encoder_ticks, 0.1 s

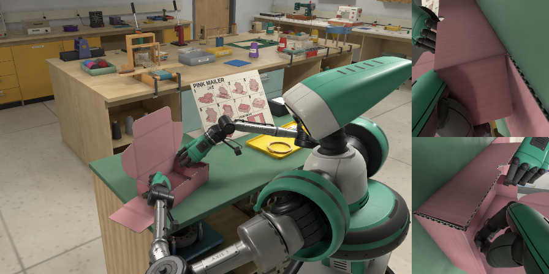R joints 72 45 -58 103 67 -55 -60, 616 -95 56, 70 -8 -71, -4 99 -15, 0, tips 8 56 117, 20 45 121, 5 61 127, -13 52 122, -27 54 109. L joints 66 56 -68 108 49 -19 -46, 627 107 38, 88 -3 -47, -1 100 -8, 0, tips 18 -37 108, 19 -51 107, 6 -45 63, -10 -43 56, -22 -42 50. Torso joints 194. Base. Camera -133 835 734, 52 -74 -43, -82 -58 0
2862,2557,1384,3215,2815,1423,1366,0,8,56,117,20,45,121,5,61,127,-13,52,122,-27,54,109,2803,2679,1275,3274,2604,1827,1525,0,18,-37,108,19,-51,107,6,-45,63,-10,-43,56,-22,-42,50,194,0,0,2048

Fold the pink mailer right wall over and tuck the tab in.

2937,2487,1355,3149,2820,1284,1404,3,12,37,124,21,57,125,4,57,125,-13,58,122,-27,60,109,2779,2678,1280,3264,2568,1852,1529,1,21,-58,94,23,-35,95,6,-45,63,-10,-44,56,-22,-42,50,194,0,0,2048
